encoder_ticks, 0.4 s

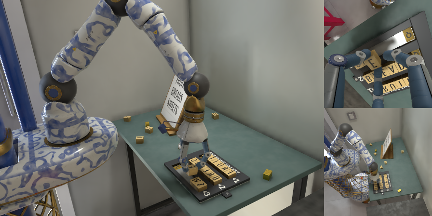R joints 22 38 -21 111 12 40 -79, 365 -272 63, -14 1 -99, 86 50 -12, 29, tips 0 -24 147, 16 10 145, -22 13 147. Torso joints 531. Base. Camera 7 -851 523, 40 84 -36, 88 -46 -8
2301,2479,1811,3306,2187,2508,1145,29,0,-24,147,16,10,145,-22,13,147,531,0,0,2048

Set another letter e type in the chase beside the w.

2295,2491,1812,3315,2189,2480,1154,14,0,-19,145,17,10,145,-17,6,145,531,0,0,2048
